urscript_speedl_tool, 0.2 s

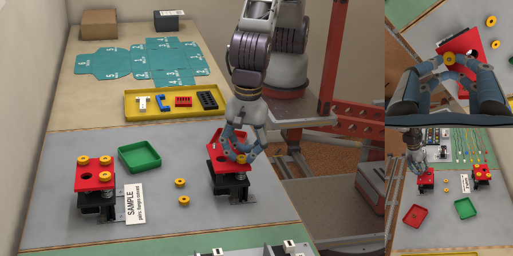R 120 586 910, 0 100 1, -95 0 32, 18, tips 17 -16 145, 18 18 146, -18 6 141, -18 -3 141. Camera 1502, 0 50 87, 100 0 0

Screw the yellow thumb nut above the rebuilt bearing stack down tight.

speedl(in_tool([0.001, -0.001, -0.005, 0.00, 0.00, 0.13]), a=5)
rq_move(242)
set_thumb([-0.001, -0.120, 0.066])
set_index([0.002, 0.170, 0.108])
set_middle([0.000, 0.123, 0.086])
set_ring([0.000, -0.121, 0.087])
